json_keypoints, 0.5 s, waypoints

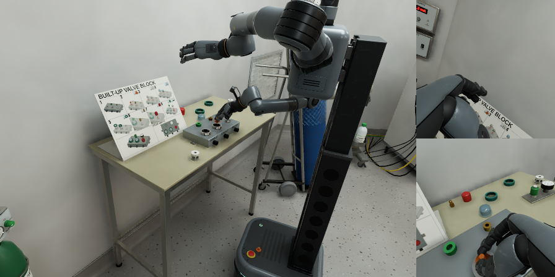R 446 -25 945, 50 44 -75, 46 -87 -20, 0, tips 17 37 123, 24 58 125, 6 45 63, -14 42 57. L 489 167 1289, 62 -62 -48, -74 -66 -11, 96, tips 17 13 122, 29 -106 123, 6 -107 125, -18 -107 121. Base. Camera 31 1163 1493, 32 -82 -47, -92 -39 5
{"right": {"points": [385.8, -77.6, 1034.6, 441.5, -16.7, 947.0, 450.7, -34.0, 943.0], "thumb": [17.0, 36.5, 123.4], "index": [24.4, 57.5, 124.7], "middle": [5.6, 45.2, 63.3], "ring": [-13.5, 42.4, 56.7]}, "left": {"points": [414.5, 241.1, 1346.2, 445.8, 128.5, 1282.2, 532.1, 204.9, 1295.0], "thumb": [16.8, 12.6, 122.0], "index": [29.1, -106.0, 123.5], "middle": [5.6, -106.9, 124.6], "ring": [-18.0, -107.0, 121.0]}, "base": [0.0, 0.0, 0.000]}

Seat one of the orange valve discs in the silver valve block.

{"right": {"points": [386.8, -79.8, 1011.1, 442.4, -18.8, 923.5, 451.6, -36.1, 919.5], "thumb": [19.2, 45.2, 120.7], "index": [23.4, 48.5, 121.6], "middle": [5.6, 45.3, 63.2], "ring": [-13.5, 42.4, 56.9]}, "left": {"points": [414.5, 240.9, 1346.3, 445.7, 128.2, 1282.3, 532.1, 204.6, 1295.0]}, "base": [0.3, 0.0, 0.000]}
